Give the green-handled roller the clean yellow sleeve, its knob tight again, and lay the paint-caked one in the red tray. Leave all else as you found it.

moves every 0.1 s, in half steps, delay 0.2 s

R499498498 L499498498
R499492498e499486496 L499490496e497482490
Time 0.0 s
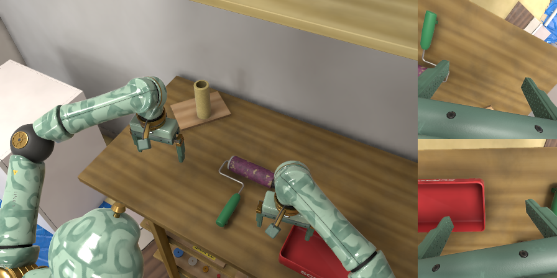C550 R536717356500600500406500533110e571680295 L457692401500600500406500533110e389656383

R499476496502500499500e495462489 L499474496502500499500e497454476
R496458495e489442484 L498458494e499438469
R496452495e488434487 L498452494e502442472
R500458500e486440489 L498458501e505454480
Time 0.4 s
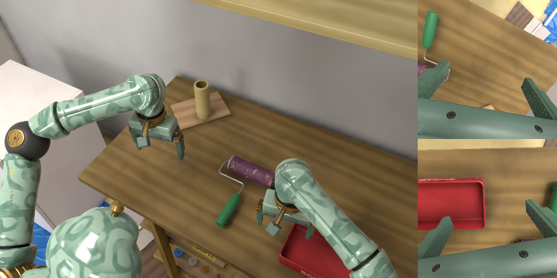C550 R535714355500600500406500533110e570676294 L457689400500600501406500533110e389651381

R501474502498500501500e490456495 L499474504e505472488
R501490504e493476498 L501492504498500501500e507490496
R501500502
L500500500
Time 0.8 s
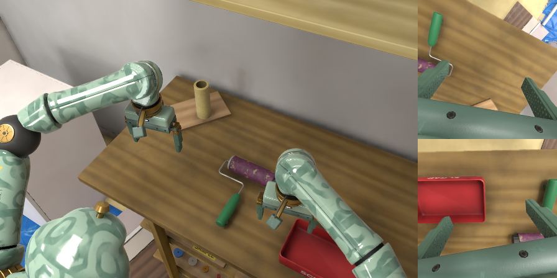C550 R535706355500600500406500533110e568664292 L457681400500600501406500533110e390641376

hold
hold
hold
B501499507
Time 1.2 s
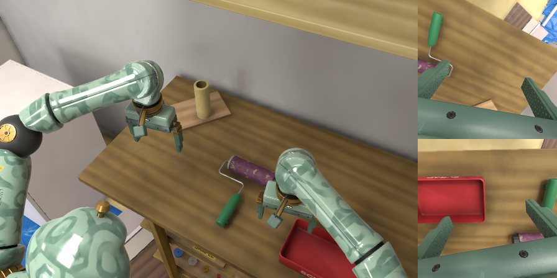C550 R536706356500600500406500533110e567663292 L457682401500600500406500533110e390641376

B503498521
R498498501 B506497537
B508497551
B509496560
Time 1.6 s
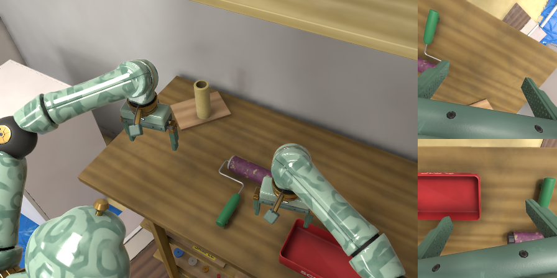C550 R532706360500600500404500529110e567663296 L452681402500600500404500529110e388641375

B510495566
B511495568
B511496566
B509496559
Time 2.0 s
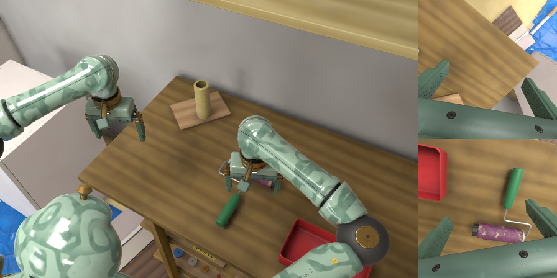C550 R515706382500600500401500511110e562663323 L428681408500600500401500511110e371641370

B507496549
B505497536
B503499520
hold
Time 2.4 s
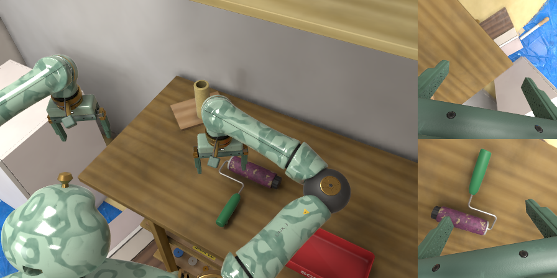C550 R496706398500600500400500494110e551663350 L406681409500600500400500494110e355641361

hold
hold
hold
hold
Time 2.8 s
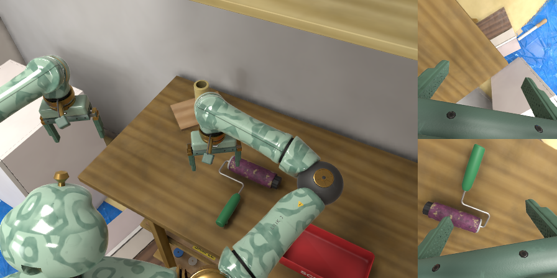C550 R493706400500600500400500492110e548663355 L403681409500600500400500492110e352641359

hold
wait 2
L499504502502502499500
L495512510504508499500
L490522517508514498500
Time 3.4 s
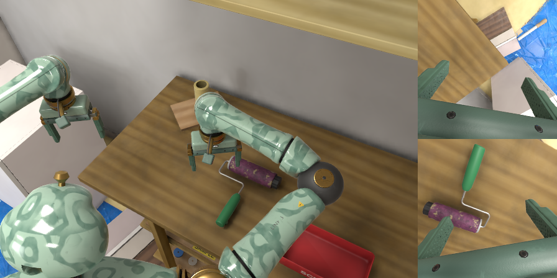C550 R493706400500600500400500492110e549663355 L403681409500600500400500492110e352641359

L488532524512520499500e479520506
L486540531516524497500e472524504
L483546536520532498500e464532504
L481550543525538499500e460542507
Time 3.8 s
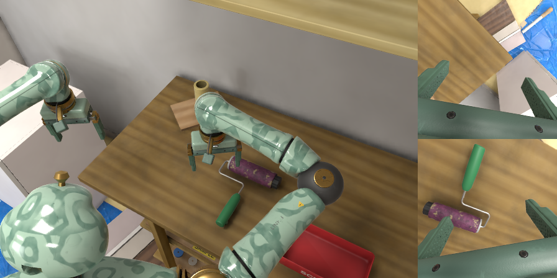C550 R493706400500600500400500492110e549663355 L402686413501600505400501502110e349645361

L480552547531544499500e454548507
L484552551536550502500e451558502
L484548553541554505500e449560498
L487538550548558507500e448560492
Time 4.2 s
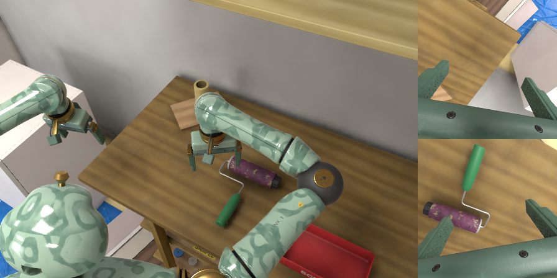C550 R493706400500600500400500492110e549663355 L398697422506597523405499530110e341654362

L491532546553562512500e446562487
L493522542557564517500e449562484
L498510530561564522500e450560477
L503498518564562525500
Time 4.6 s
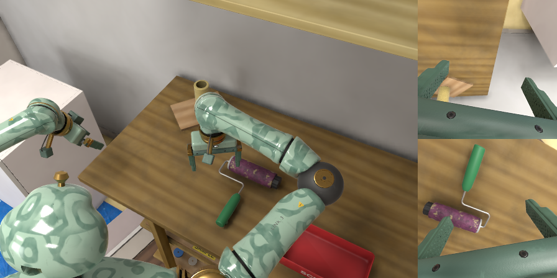C550 R493706400500600500400500492110e549663355 L395707433517585550427477564110e330667361

L506490507565560529500
L507484496565556531500
L510480485563550532500e461548466
L512476476561544532500e468544468
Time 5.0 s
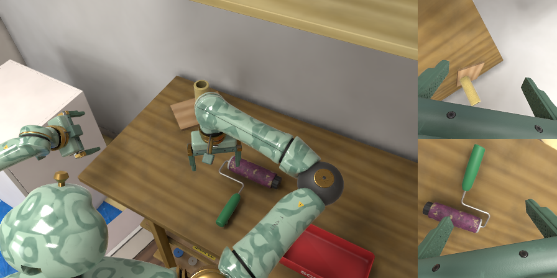C550 R493706400500600500400500492110e549663355 L396707438533561573469434569110e320679355

L512476469555540532500e472536469
L511478468550534527500
L511482468542526523500
L511486472532520518500
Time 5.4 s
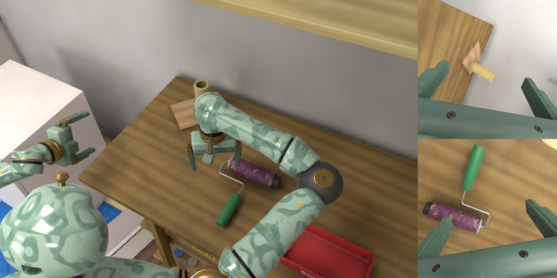C550 R493706400500600500400500492110e549663355 L398703433548535580509407536110e312688348

L508490479522514512500
L502494487515508508500
hold
hold
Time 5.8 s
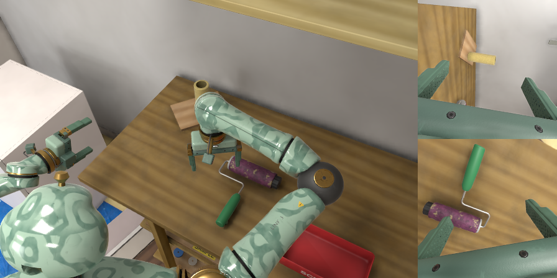C550 R493706400500600500400500492110e549663355 L400700428556523579525404510110e309691343

hold
L502498499
L504490501505504503500
L511474503516508506500
L518456505530514510500
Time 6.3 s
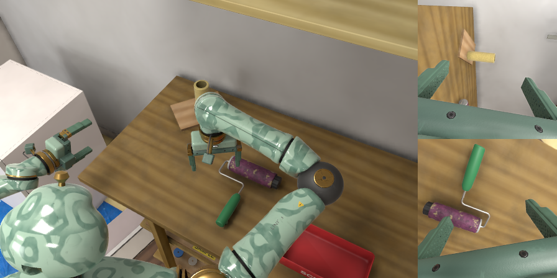C550 R493706400500600500400500492110e549663355 L400699427558520579527404505110e308691343

L526440505544520516500
L534428501556524521500
L541420492567528528500
L547418482577530534500
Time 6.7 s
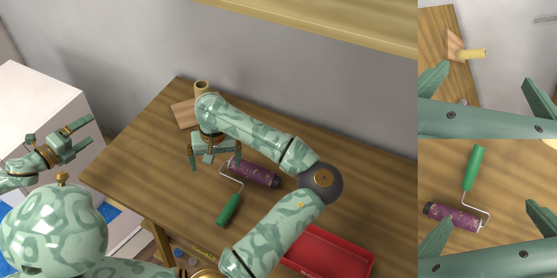C550 R493706400500600500400500492110e549663355 L404691428565509576534408481110e310690345

L550424471586532539500
L551436460594534545500
L549454452598536551500
L546478449601536554500
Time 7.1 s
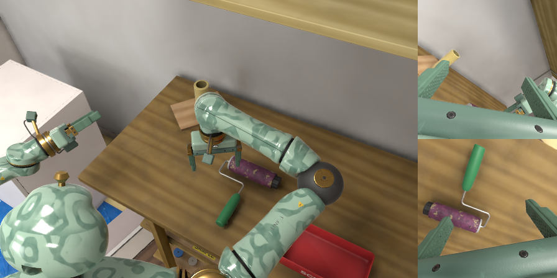C550 R493706400500600500400500492110e549663355 L414673424581488557543446428110e313689349

L538502451600536558500
L526522459596534559500
L512538471592534559500
L499550484584536559500e525486520
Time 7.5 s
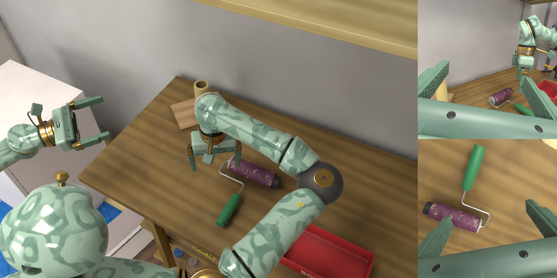C550 R493706400500600500400500492110e549663355 L424668414597494524525528407110e318686354

L488556495573534558500e525488520
L478556502562530555500e522486517
L471548508552526549500e521484515
L466538512542524544500e518484511
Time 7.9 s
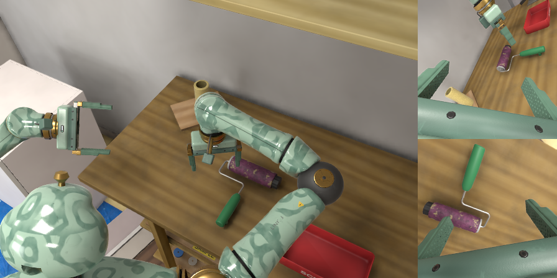C550 R493706400500600500400500492110e549663355 L424679411596528505480580444110e323683358

L468532511532520539500e515488510
L472526512524514531500e513490509
L478516509515510523500e510492507
L485508504508506514500e505494503
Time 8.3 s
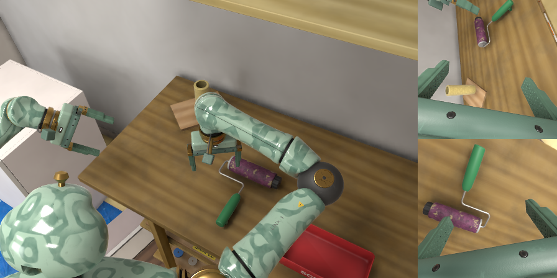C550 R493706400500600500400500492110e549663355 L418687413584554503448582476110e326680360

L494502502504504507500e505496503
hold
hold
L499500498
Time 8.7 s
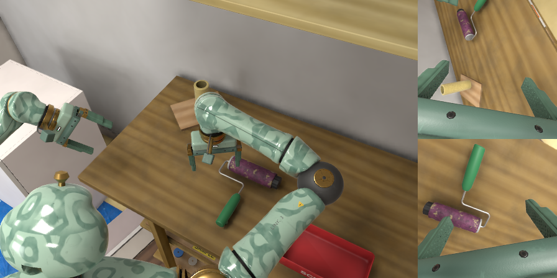C550 R493706400500600500400500492110e549663355 L414691415575566504435575488110e328679361

hold
hold
L499498496
hold
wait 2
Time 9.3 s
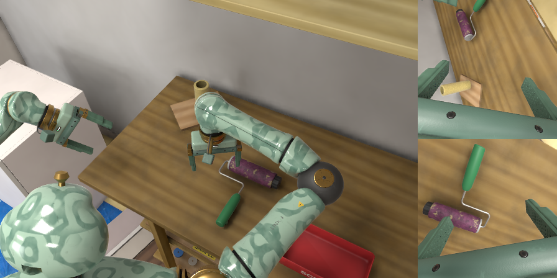C550 R493706400500600500400500492110e549663355 L414691415575566504435575488110e328679361

R500500500
R499500502502500501500
R495504510506500505500
R491506519508500506500
R489508526513502509500
R487510535516502512500
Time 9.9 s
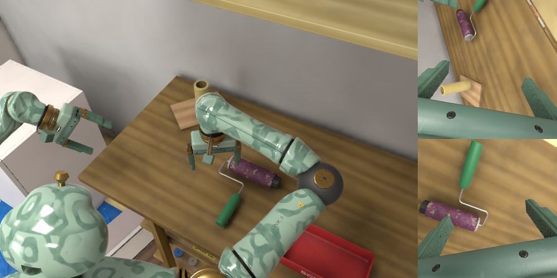C550 R493707402498600502400498492110e549664355 L414690415575566504435575488110e328679361

R486512544521500515500e506516498
R485510554525498516500
R483506563532498516500
R483502572538496516500
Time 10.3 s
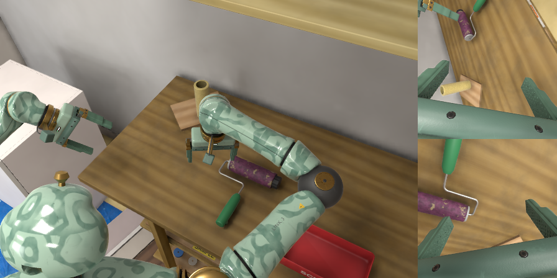C550 R490710411489598515401490492110e549667355 L414691415575566504435575488110e328679361

R485498577544494516500
R489490584548492515500
R494478587554488513500
R500468585561486509500
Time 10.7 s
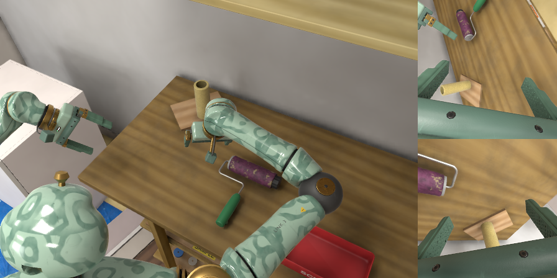C550 R487710427477588542403483484110e551673355 L414690415575566504435575488110e328679361

R503456580566484506500
R506446571571482500500
R509440560574480491500
R512434547577478484500
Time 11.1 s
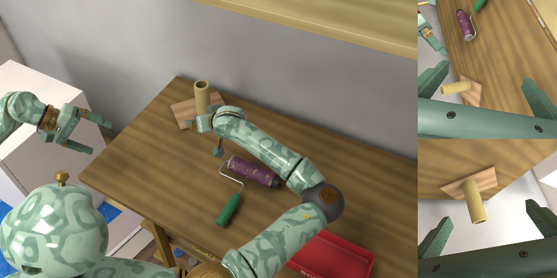C550 R487703446467560572407489466110e553681354 L414690415575566504435575488110e328679361

R513432532577476478500e514536477
R513436515576478469500e512538478
R511444501576478461500e510532478
R507454490573480456500
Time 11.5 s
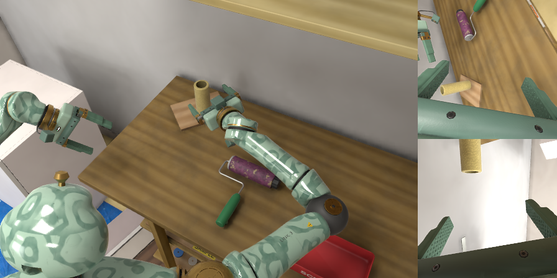C550 R489690455458520588415526454110e556687350 L414690415575566504435575488110e328679361

R509468481569482451500
R507484475565482446500
R504500472560484443500
R502514470554486443500
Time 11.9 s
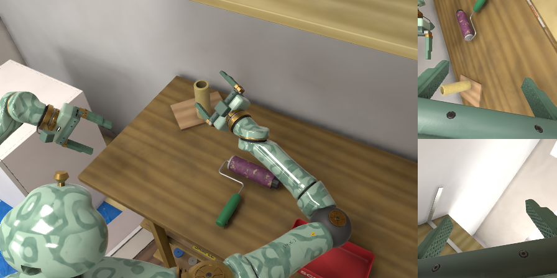C550 R491681452446491583440574469110e558693345 L414691415575566504435575488110e328679361

R502528470548486442500e504518486
R504538472542486444500e504518486
R507548473536486446500e504516486
R509552474531486449500e503512489
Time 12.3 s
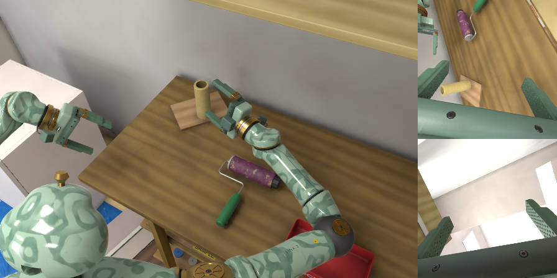C550 R491686446431489572482598499110e559697342 L414691415575566504435575488110e328679361

R509554474526486453500e503508489
R512552478521486456500e503506489
R513550480516488462500e502506493
R512544484514490469500e502506493
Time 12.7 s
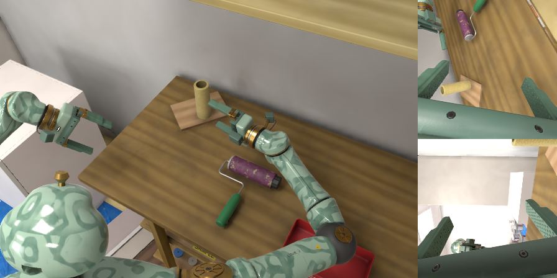C550 R493696441423500563515597519110e560700338 L414690415575566504435575488110e328679361

R511536486509492474500e502504493
R509528489507494481500
R508518491504496486500
R505510494502498493500
